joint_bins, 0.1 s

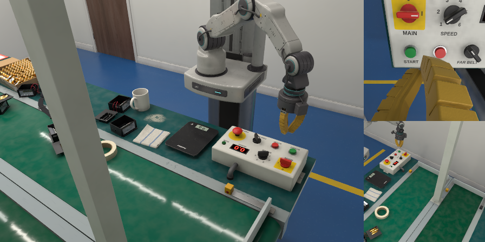R joints -60 51 74 55 43, 318 452 949, 0 -1 -100, 29 -96 1, 1. Torso joints 539. Camera 1176 661 1557, -66 -50 -56, -58 82 -6

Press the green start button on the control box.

126 136 124 124 128 3 128
